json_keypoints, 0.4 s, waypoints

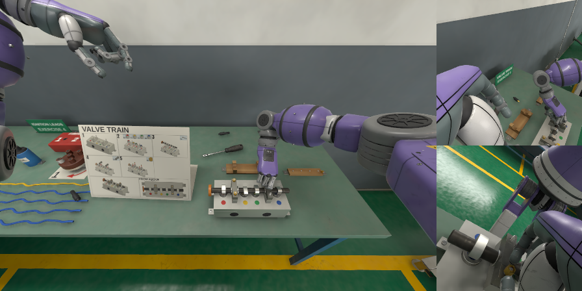R 427 -175 109, -5 2 -100, -99 13 5, 9, tips 18 30 106, 18 64 107, 7 43 74, -10 40 66. L 462 224 488, -40 -49 -77, -77 64 0, 25, tips 15 -19 125, 15 -75 125, 6 -43 74, -10 -40 66. Base. Head 0 42. Camera 117 0 575, 74 0 -67, 0 -100 0
{"right": {"points": [433.5, -177.4, 229.1, 441.8, -177.1, 108.5, 413.0, -173.2, 110.1], "thumb": [17.6, 29.6, 106.3], "index": [17.6, 64.2, 107.4], "middle": [6.6, 43.1, 73.8], "ring": [-9.9, 40.3, 65.9]}, "left": {"points": [510.1, 282.2, 581.3, 444.2, 238.3, 488.3, 478.8, 209.5, 488.3], "thumb": [14.9, -19.0, 124.9], "index": [14.7, -74.7, 125.5], "middle": [6.4, -43.3, 74.4], "ring": [-9.9, -40.2, 65.8]}, "base": [0.0, 0.0, 0.000], "head": [-0.001, 0.739]}

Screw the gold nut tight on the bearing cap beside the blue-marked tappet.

{"right": {"points": [433.5, -175.4, 229.1, 442.4, -175.2, 108.5, 412.4, -175.1, 110.1], "thumb": [16.7, 29.8, 106.4], "index": [17.4, 64.7, 107.1], "middle": [6.6, 43.5, 73.5], "ring": [-9.9, 40.2, 65.1]}, "left": {"points": [509.8, 282.4, 579.9, 443.6, 238.1, 487.4, 478.1, 209.4, 487.3], "thumb": [15.0, -19.0, 124.9], "index": [14.6, -74.5, 125.4], "middle": [6.3, -43.4, 74.6]}, "base": [0.5, 0.3, 0.000], "head": [-0.013, 0.724]}
